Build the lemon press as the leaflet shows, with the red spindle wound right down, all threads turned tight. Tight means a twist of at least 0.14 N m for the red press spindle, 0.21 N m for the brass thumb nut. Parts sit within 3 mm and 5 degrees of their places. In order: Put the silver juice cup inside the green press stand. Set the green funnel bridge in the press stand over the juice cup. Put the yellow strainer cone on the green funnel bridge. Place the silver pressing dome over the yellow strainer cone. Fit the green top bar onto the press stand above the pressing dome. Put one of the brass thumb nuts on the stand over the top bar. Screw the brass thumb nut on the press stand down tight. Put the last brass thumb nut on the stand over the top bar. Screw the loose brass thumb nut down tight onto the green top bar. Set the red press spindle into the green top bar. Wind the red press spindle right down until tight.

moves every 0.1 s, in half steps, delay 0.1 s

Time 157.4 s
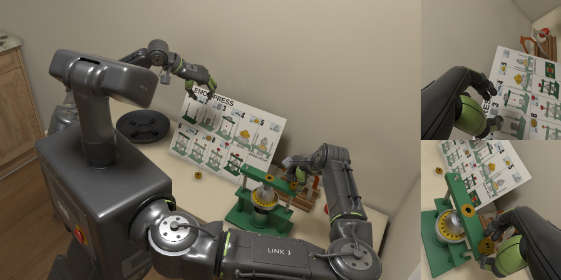C538 R576686436499600500487500599031t515523624i524570626m506570625r490540564l478540558e572640338 L505662514522595522403523499034t514478624i524429625m506429625r490460566l479461560e405658507

Rr500501501
hold
R498498496
R498498496
hold
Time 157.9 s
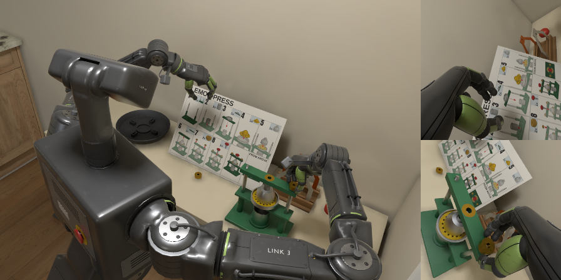C538 R576686435500600499487501599031t515523624i524570626m506570625r490540566l478540559e572640338 L505662514522595522403523499034t514478624i524429625m506429625r490460566l479461560e405658507

hold
Rt500509500i499494500m500492500
Rt500511500m500490500
Rt500505500i500493500m500495500
Rt500504499i500497499m500499499
Rt502519494i499490497m500492496r500500498l500500499
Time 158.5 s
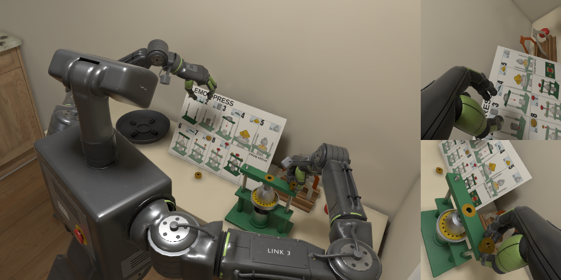C538 R576685435500600499487501599023t515527625i524566626m506564626r490540566l478540559e572640338 L505662514522595522403523499034t514478624i524429625m506429625r490460566l479461560e405658507

Rt504533486i497484494m499485493r500500497l500500497
R498498498500510500500t504534486i497483494m499485493l501500497
R498498498500540500500t503529488i497485494m500487494r499500497e497482490
R500498500500568498500t504529488i498484494r499500497l501501498
R500496500500558498500l500500498
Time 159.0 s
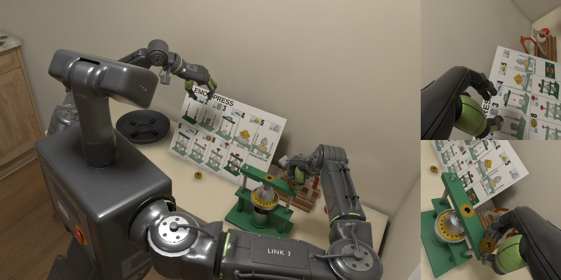C538 R576686435499600499499501600020t514529624i524565625m506563625r490540562l479540556e572638336 L505662514522595522403523499034t514478624i524429625m506429625r490460566l479461560e405658507

R500496500502528500500t507533486i497484494m499484493r500500497l500500498
Rt509536484i496482494m498482492l500500498
Rt510539482i496482493m498481491r500501497l500501498
R500496498500502500500t511539482l500501498
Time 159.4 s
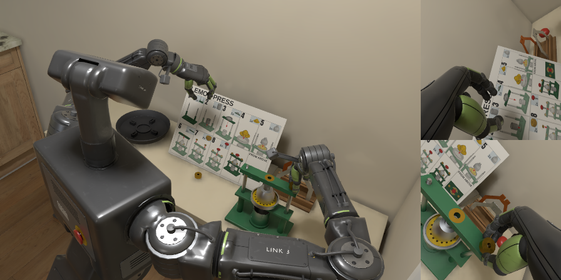C538 R576686435500600499525501597019t511529624i524564625m507564625r490540559l479540554e571636336 L505662514522595522403523499034t514478624i524429625m506429625r490460566l479461560e406658507

R500496498498524500500t511538482r500501498
R500496498498554500500r500501499l500501499
R496496500500550500500t510536483m499485493l500501499
R496494500502526498500
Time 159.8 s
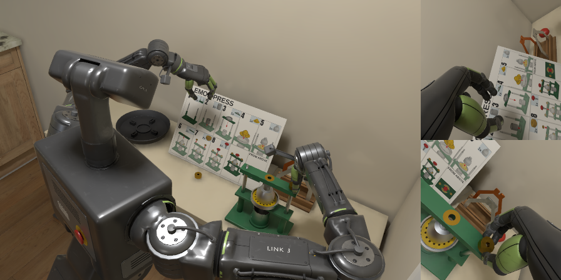C538 R577686435500600498542502591017t511530624i525564625m506561624r490541557l478541552e571635337 L505662514522595522403523499034t514478624i524429625m506429625r490460566l479461560e406658507

Rt513535484m499487493r500501499
hold
Rt514533485i496482493m500487494
R498496500498524500500m501488495
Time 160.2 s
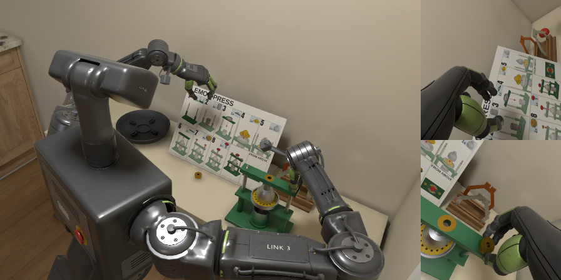C538 R576686435500600499552500585017t510530624i525564625m505561624r490542556l478542551e571635338 L505662514522595522403523499034t514478624i524429625m506429625r490460566l479461560e405658507

R496496500498556500500e503486539
R496494500500552500500
R496496502500526500500t514533485m499487494
hold
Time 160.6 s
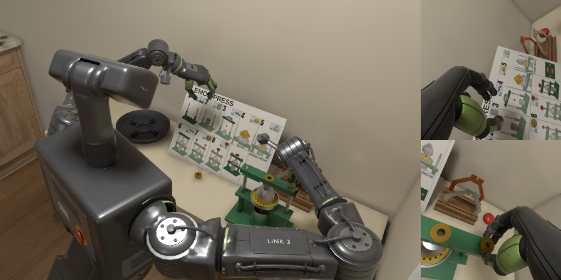C538 R577686435500600499573501569018t510530624i524564625m507562624r490543556l478542551e572633342 L505662514522595522403523499034t514478624i524429625m506429625r490460566l479461560e405658507

hold
R494494501500522500500t516533486m499489495
R492494503500540500500m500493497
R491494505500532500500
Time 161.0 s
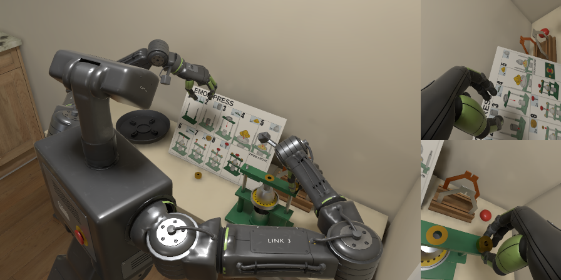C538 R577686434500600498578501562014t512531623i523565625m505557622r490543556l478542551e572633344 L506662514522595522403523499034t514478624i524429625m506429625r490460566l479461560e405658507

Rt515530487i498480493m500497499
hold
Rt516528488m500498499
Rt512521492i497485495
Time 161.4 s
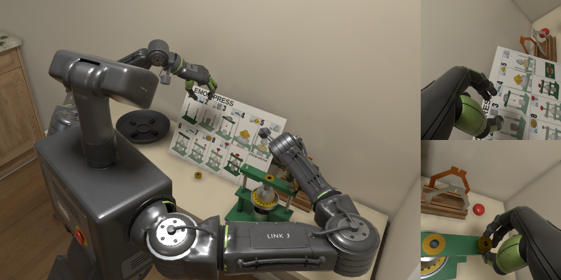C538 R577686433500600498586501550013t511532623i525565625m505556622r490543556l478542551e572633347 L506662514522595522403523499034t514478624i524429625m506429625r490460566l479461560e405658507

Rt504507498i498495499m500499500
R493494509500498500500t500499500i500501500m500501500
R493494507500492500500t500497500i500503500m500504500
R493496507500482500500t501496500i500505500m500506500
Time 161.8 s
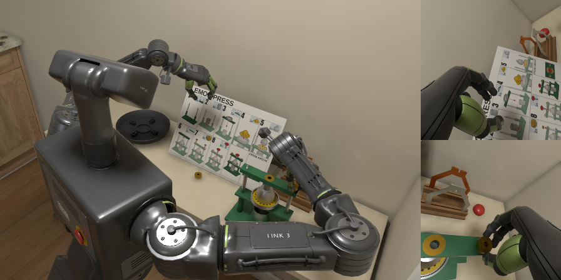C538 R577686434500600498586501551017t509530624i525566626m505557623r490543556l478542551e572633347 L506662514522595522403523499034t514478624i524429625m506429625r490460566l479461560e405658507

R493498505500450502500t504494500i500506500m501511501r500500503l501498502e498502468
R498500502500418502500t507495501i499502500m501511502r500499504l501497504
R500500496502410500500t507496501m501509502r500498507l500499504
R503498494502412500500t503499500m501503501r500499504l500499503
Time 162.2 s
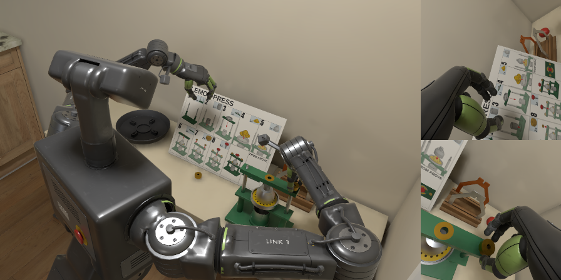C538 R576685436500600498557502582033t514523624i524571626m506569624r490542559l479540554e572633341 L505662515522595522403523499034t514478624i524429625m506429625r490460566l479461560e405658507

R500500496500416500500t500501500i500499500m500499500r500500504
R498500500500418500500t499502500m500498500r500500502l500500502
R496500500502426500500r500500502l501500502e503512510
R496498500502456500500r500500502
